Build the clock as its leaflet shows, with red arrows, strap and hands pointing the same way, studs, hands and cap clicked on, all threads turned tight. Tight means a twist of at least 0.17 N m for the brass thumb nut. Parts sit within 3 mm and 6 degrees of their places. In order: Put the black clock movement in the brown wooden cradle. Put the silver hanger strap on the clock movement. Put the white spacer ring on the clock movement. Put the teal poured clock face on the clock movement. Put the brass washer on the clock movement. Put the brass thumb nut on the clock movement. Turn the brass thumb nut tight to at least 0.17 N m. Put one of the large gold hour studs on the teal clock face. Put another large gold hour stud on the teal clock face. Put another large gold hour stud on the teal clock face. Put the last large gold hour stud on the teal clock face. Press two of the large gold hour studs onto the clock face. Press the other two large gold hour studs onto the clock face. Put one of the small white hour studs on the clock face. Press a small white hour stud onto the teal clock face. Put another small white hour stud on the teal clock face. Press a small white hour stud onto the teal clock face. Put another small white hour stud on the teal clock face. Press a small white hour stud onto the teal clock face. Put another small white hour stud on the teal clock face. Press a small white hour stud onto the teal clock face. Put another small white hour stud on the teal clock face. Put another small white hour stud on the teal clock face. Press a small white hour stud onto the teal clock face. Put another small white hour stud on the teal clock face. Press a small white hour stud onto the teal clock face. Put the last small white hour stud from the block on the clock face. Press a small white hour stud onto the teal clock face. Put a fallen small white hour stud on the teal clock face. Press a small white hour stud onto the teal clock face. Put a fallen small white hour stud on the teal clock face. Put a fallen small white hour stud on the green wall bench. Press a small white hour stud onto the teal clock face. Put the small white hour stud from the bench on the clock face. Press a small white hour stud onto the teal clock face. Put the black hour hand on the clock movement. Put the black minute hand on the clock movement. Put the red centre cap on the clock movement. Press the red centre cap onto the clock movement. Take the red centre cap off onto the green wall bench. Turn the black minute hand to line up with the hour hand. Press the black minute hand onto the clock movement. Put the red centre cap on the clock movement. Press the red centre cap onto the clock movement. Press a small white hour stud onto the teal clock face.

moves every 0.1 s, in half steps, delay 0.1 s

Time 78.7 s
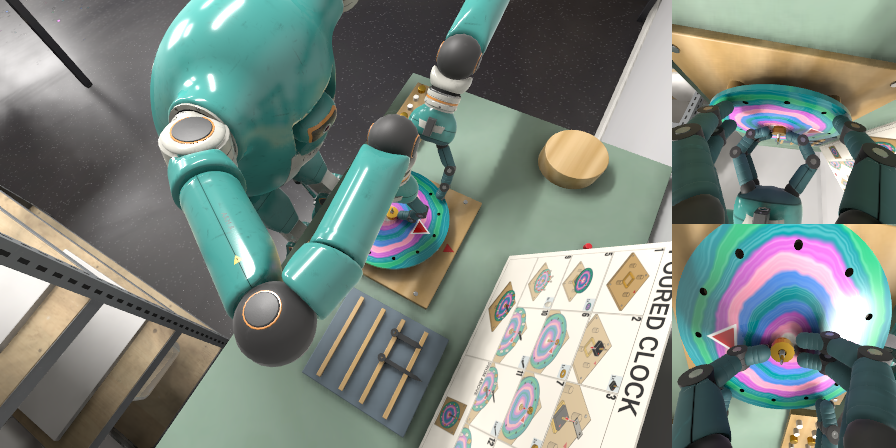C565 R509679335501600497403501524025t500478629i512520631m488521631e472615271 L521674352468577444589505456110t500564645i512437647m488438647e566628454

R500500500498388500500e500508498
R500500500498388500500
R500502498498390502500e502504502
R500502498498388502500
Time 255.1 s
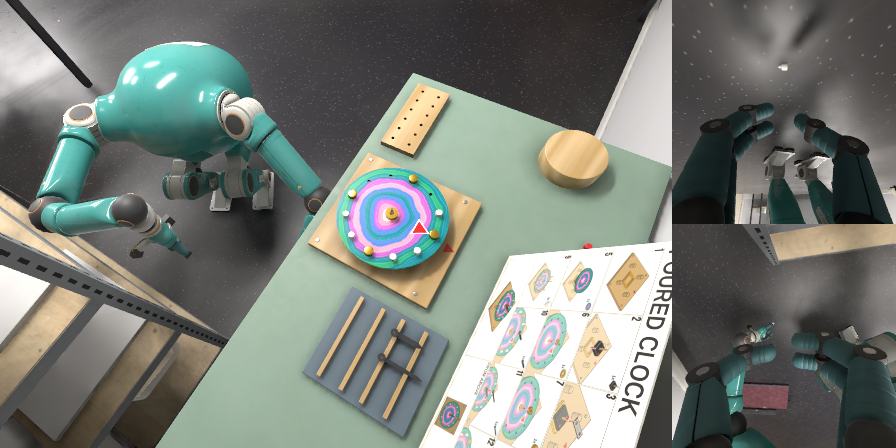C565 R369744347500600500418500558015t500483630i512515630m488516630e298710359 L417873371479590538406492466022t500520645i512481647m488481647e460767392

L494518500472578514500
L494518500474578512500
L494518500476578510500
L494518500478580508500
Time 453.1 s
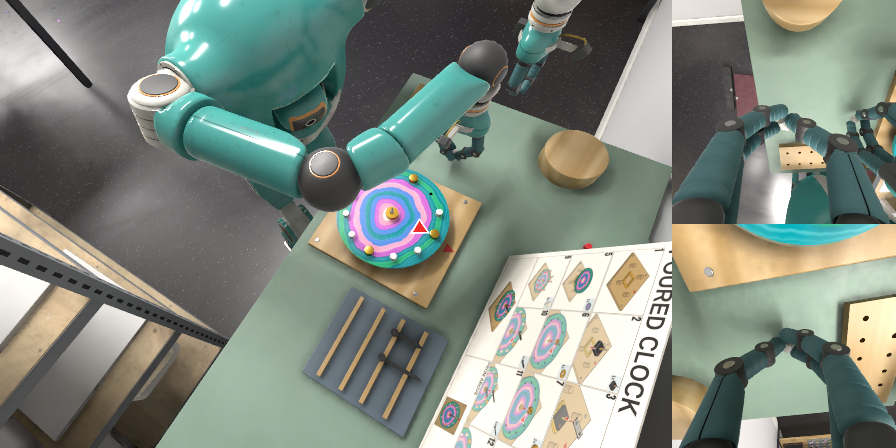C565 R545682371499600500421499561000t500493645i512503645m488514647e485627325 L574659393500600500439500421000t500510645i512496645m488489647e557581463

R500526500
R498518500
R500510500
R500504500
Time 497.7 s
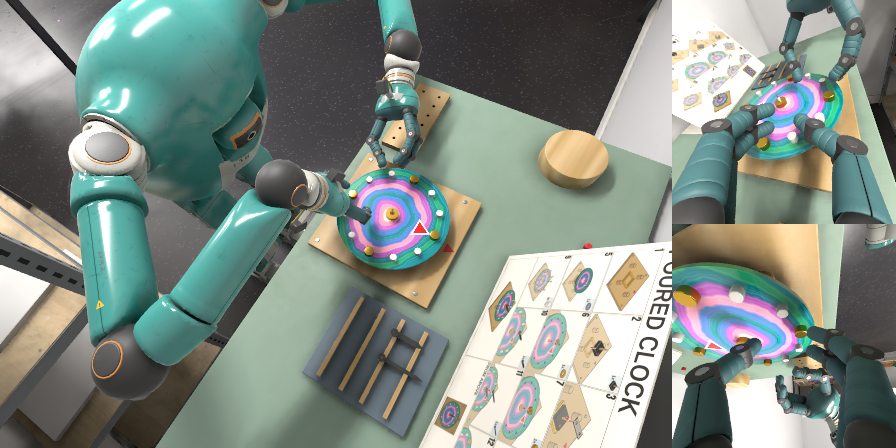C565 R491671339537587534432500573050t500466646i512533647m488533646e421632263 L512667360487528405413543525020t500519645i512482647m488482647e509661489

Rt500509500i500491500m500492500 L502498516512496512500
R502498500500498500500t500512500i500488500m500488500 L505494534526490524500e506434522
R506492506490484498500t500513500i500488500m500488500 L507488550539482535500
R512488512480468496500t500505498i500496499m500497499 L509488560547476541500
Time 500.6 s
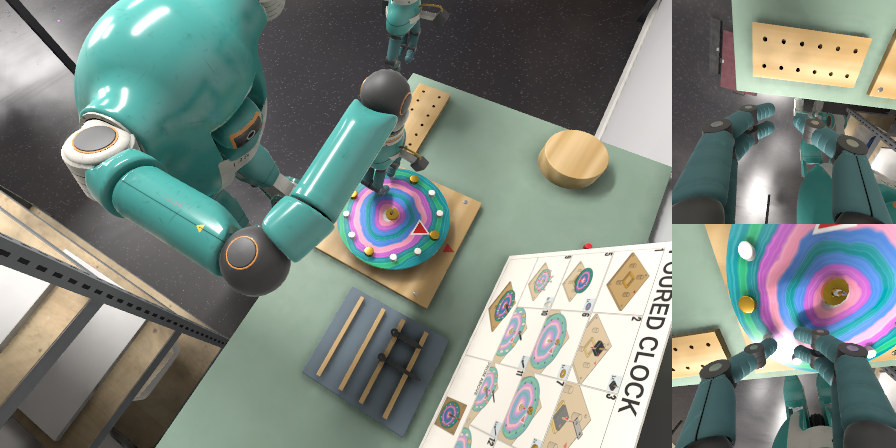C565 R507674353502600501440502420017t500484643i512518646m488518646e461626294 L518659416500600500455500411020t500519645i512482647m488482647e513619489

Rt500492505
hold
Rt500490506
Rt500489506
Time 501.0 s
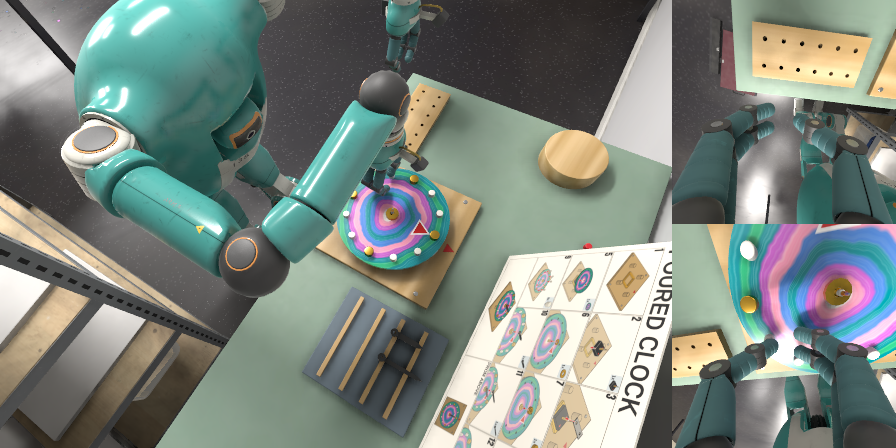C565 R508674353502600502440503420016t500485642i512518646m488518646e461627293 L518659416500600500455500411020t500519645i512482647m488482647e513619489

Rt500488506
Rt500487506
Rt500487506
R498528496t500486506
R498508496t500485506
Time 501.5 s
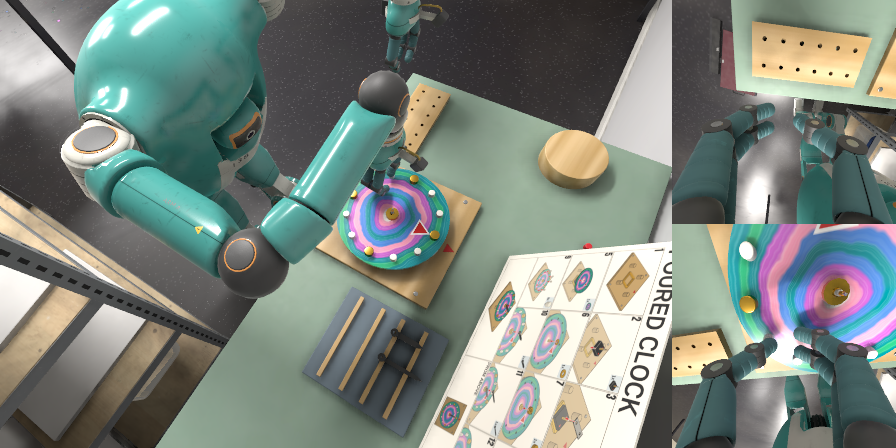C565 R507674353503600502440503420017t500484644i512518646m488518646e460627293 L518659416500600500455500411020t500519645i512482647m488482647e513619489

R500484496
R500464500t500487504
R500448502498498502500t500499500
R498450500t500508497
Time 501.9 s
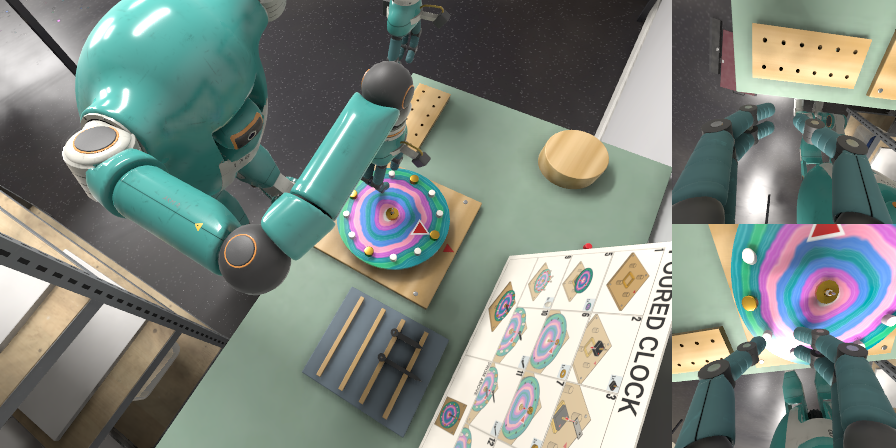C565 R507669353500600501440501420031t500470650i512518646m488518646e461624294 L518659416500600500455500411020t500519645i512482647m488482647e513619489

R500460500t500510496
R502478500
R500494500
hold
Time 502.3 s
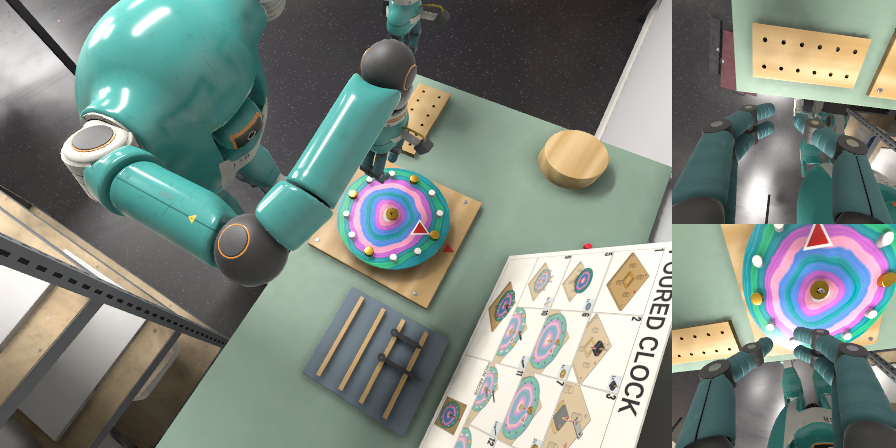C565 R507662353500600500440500420021t500480646i512518646m488518646e461619295 L518659416500600500455500411020t500519645i512482647m488482647e513619489

hold
Rt500498501i500503501m500503501
Rt500484504i500516504m500516504
R500500500t500467505i500533504m500532504
Rt500453500i500547500m500546501
Rt500463497i500537497m500537498
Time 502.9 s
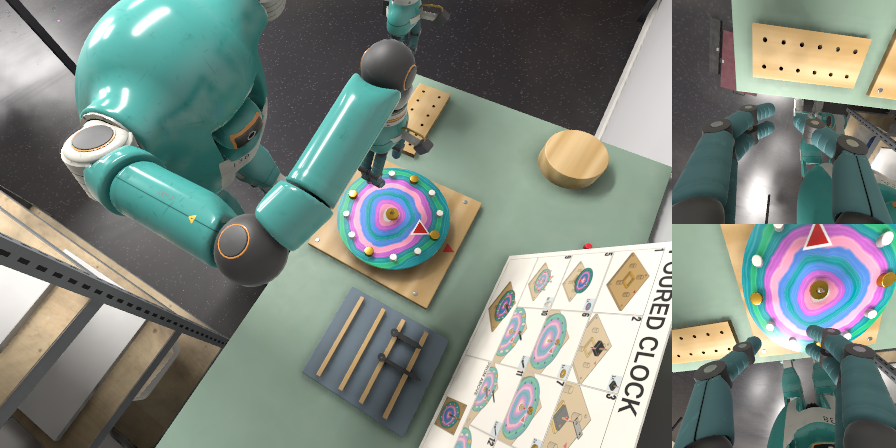C565 R507662353500600500440500420065t500458651i512540651m488540651e461619295 L518659416500600500455500411020t500519645i512482647m488482647e513619489

Rt500476495i500526495m500526495
Rt500488496
hold
Rt500498499
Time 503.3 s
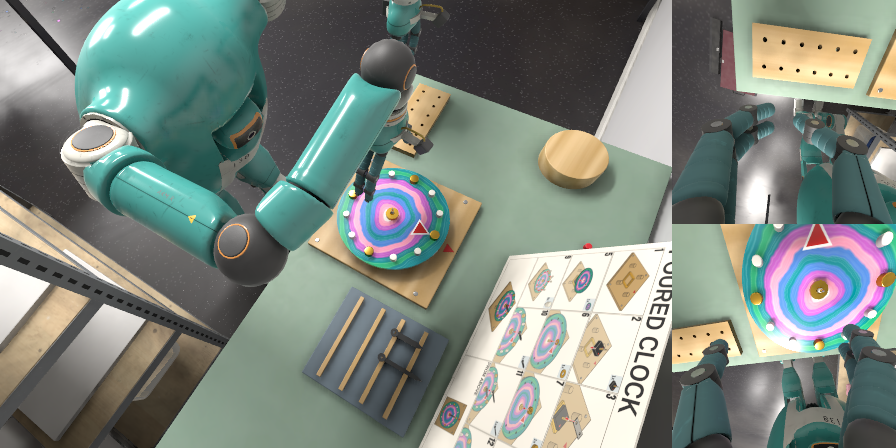C565 R507662353500600500440500420126t500426646i512573647m488572647e461619295 L518659416500600500455500411020t500519645i512482647m488482647e513619489

R500502494t500508500i500492500m500492500
R500502486500502500500t500513500i500488500m500488500
R500504478t500512500i500489500m500489500
R500504476500504500500t500509499i500490499m500489499
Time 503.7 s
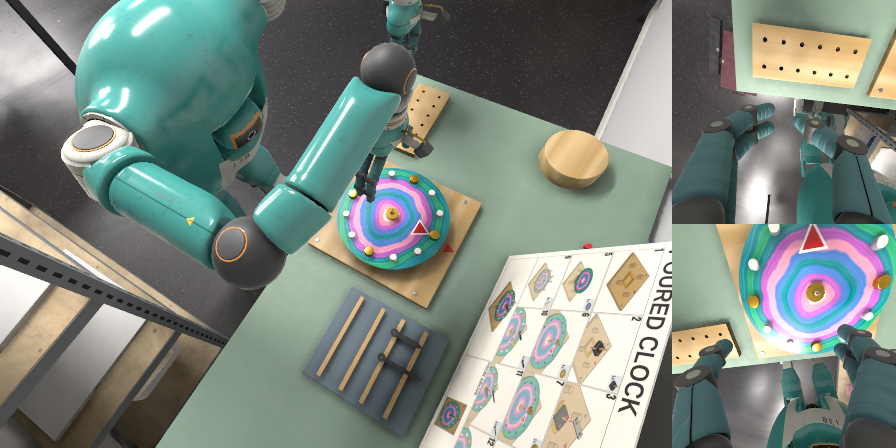C565 R507662351500600500439500420112t500435646i512564647m488563647e460619294 L518659416500600500455500411020t500519645i512482647m488482647e513619489

R502504476t500506500i500489500m500489500
R502504474500502500500t500505500i500489500m500489500
R502506468500504500500t500506500i500488500m500488499
R499506458500506500500t500507500i500488497m500488496
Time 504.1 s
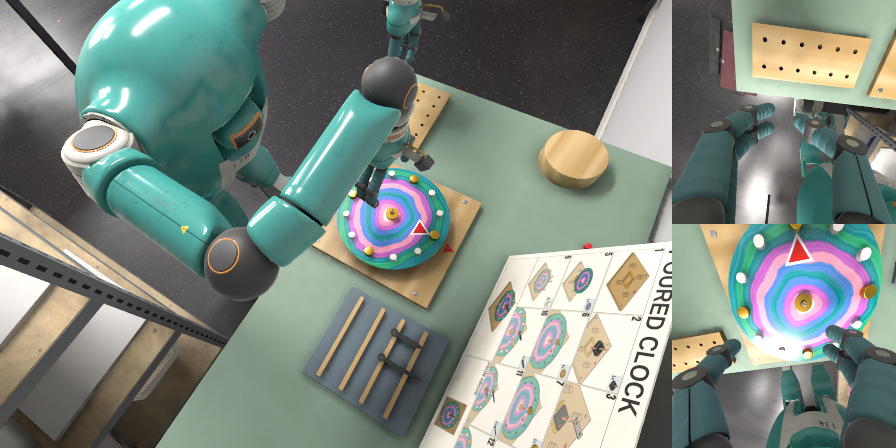C565 R507663345500600500438500422091t500443646i512552647m488551647e458620291 L518659416500600500455500411020t500519645i512482647m488482647e513619489

R499506454t500508499i500488492m500488490
R501506454500504500500t500508500i500487486m500487485e478496474
R501506454500506500500t500509497i500489487m500489488 Le498494500
R501506454498506500500t500509493i500490491m500489493
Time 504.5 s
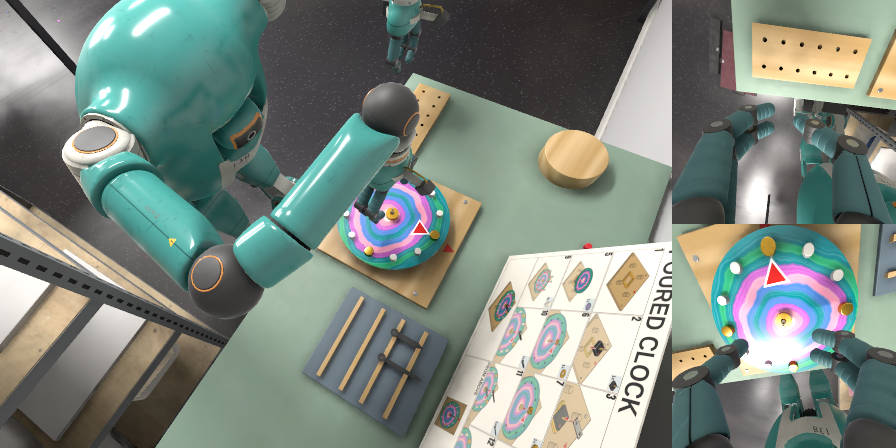C565 R507664335500600500435500424065t500452645i512535636m488533635e454621285 L518659416500600500455500411020t500519645i512482647m488482647e513619489

R501506454500506500500t500509490i500490497m500490498
R501508452500504500500t500513487i500490499m500488500
R501508454500504500500t500511490m500495500
R499506454500506500500t500509494i500495500m500495500
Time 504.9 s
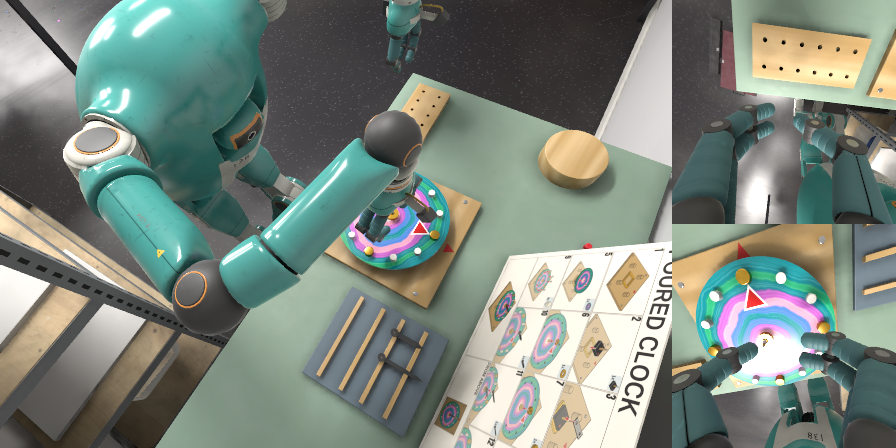C565 R507665325500600500432500427038t500467633i512523631m488521631e449621281 L518659416500600500455500411020t500519645i512482647m488482647e513618489

R499506454500506500500t500506498i500496500
R501506454498504500500t500505500i500497500
R501506452498504500500t500508500
R501508454500506500500
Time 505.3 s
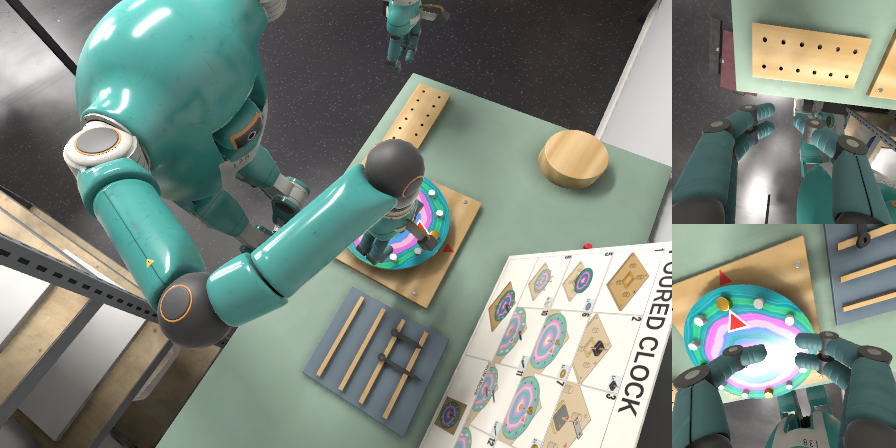C565 R508667315500600500429500429026t500475629i512518631m488518631e445622277 L518659416500600500455500411020t500519645i512482647m488482647e513618489

R501508454500506500500t500505500
R501508454500504500500t500501499i500498499m500498499
R501508454500504500500t500505497i500494497m500494497
R499510454500506500500t500501499i500498499m500498499
